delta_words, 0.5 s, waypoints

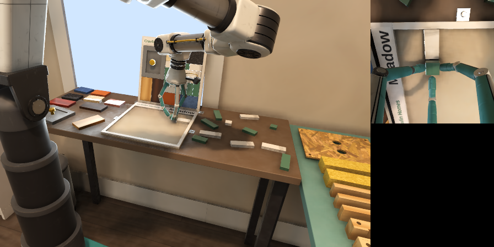R -34 445 917, -9 100 3, -72 -4 -69, 24, tips 0 -20 199, 18 11 199, -12 7 198. Base. Camera 477, 2 47 88, 100 -5 0

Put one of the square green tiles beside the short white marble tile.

R right 1 down 13 close 1t500499500i501500500m500500500 B500500500
